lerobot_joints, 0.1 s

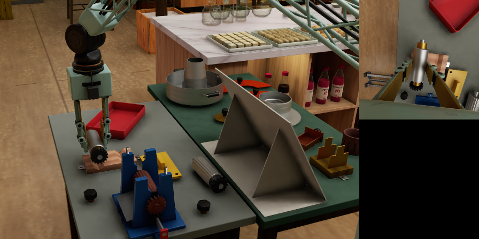R joints 49 54 81 0 44 -139, 630 -691 86, 0 0 -100, -100 0 0, 46. Torso joints 160. Base. Camera 811 558 756, -31 -85 -43, -94 34 1
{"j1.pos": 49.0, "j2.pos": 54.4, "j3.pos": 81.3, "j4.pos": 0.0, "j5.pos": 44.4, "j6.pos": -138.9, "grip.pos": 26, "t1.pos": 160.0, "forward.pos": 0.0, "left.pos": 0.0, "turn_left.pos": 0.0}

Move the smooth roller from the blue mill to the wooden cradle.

{"j1.pos": 49.0, "j2.pos": 54.1, "j3.pos": 81.4, "j4.pos": 0.0, "j5.pos": 44.5, "j6.pos": -138.8, "grip.pos": 19, "t1.pos": 160.4, "forward.pos": 0.1, "left.pos": 0.0, "turn_left.pos": 0.0}
